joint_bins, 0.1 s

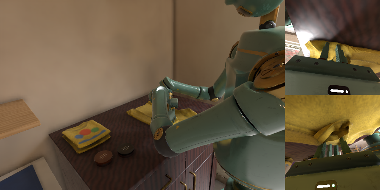R joints 19 33 -16 108 116 -128 -25, 374 -199 32, -14 51 -85, -97 -26 0, 44. L joints 53 -5 -70 80 90 -109 -6, 366 -133 21, -12 -25 -96, 91 -42 0, 22. Torso joints 401. Base. Camera 197 589 487, 35 -87 -35, -93 -36 -6

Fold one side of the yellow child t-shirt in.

128 128 128 128 128 128 128 101 128 128 128 128 128 128 128 51 128 128 128 128
